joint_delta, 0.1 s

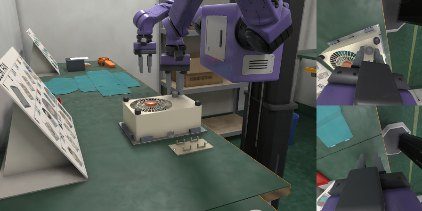R joints 137 70 45 137 71 95 -60, 356 -240 918, 0 0 -100, -100 -2 0, 26. L joints 138 32 53 140 -48 -67 -2, 298 93 910, 0 0 -100, -95 30 0, 31. Torso joints 694. Base. Camera 508 963 1163, -16 -93 -32, -98 17 -1

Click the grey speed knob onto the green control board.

R499498501499501500501500 L529536514490563448472502 B500500500
